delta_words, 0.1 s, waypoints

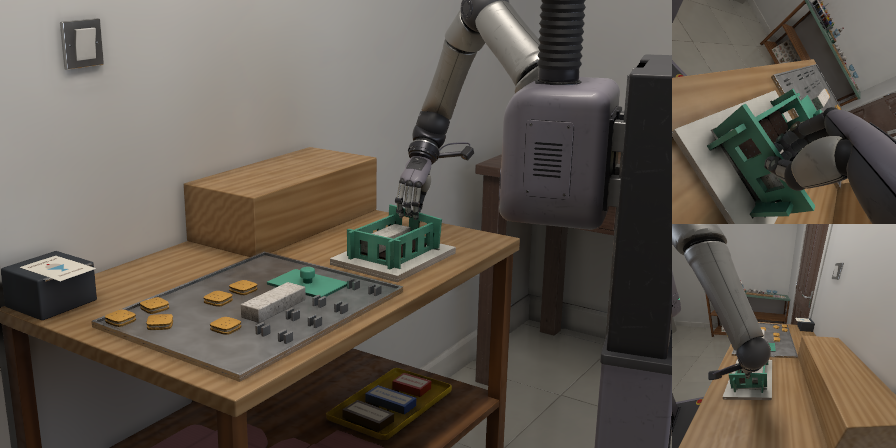R 158 540 1799, -8 100 -5, -43 -8 -90, 0, tips 14 35 103, 18 49 105, 5 46 103, -10 59 103. Base. Camera 1421, 0 30 95, 100 1 0

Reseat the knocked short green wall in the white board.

R left 1 down 9 away 2 tipnear 2 tipright 1t500522489i499491496m500491495r500501499 B500499500
